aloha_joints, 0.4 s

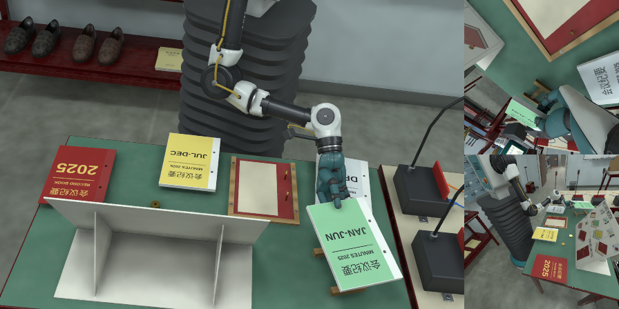R joints -3 20 95 -26 -64 -114, 428 -503 126, 59 -80 -2, -1 1 -100, 4, tips 16 39 122, 22 58 123, 7 58 123, -10 43 56, -22 42 51. Torso joints 430. Base. Camera 467 -1396 991, -25 71 -66, 90 42 11
[-0.060, 0.346, 1.660, -0.460, -1.116, -1.988, 0.04, 0.016, 0.039, 0.122, 0.022, 0.058, 0.123, 0.007, 0.058, 0.123, -0.010, 0.043, 0.056, -0.022, 0.042, 0.051, 0.430, 0.000, 0.000, 0.000]

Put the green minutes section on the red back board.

[-0.058, 0.344, 1.673, -0.474, -1.131, -1.985, 0.00, 0.019, 0.072, 0.104, 0.020, 0.044, 0.117, 0.006, 0.046, 0.117, -0.010, 0.044, 0.055, -0.021, 0.042, 0.051, 0.430, 0.000, 0.000, 0.000]
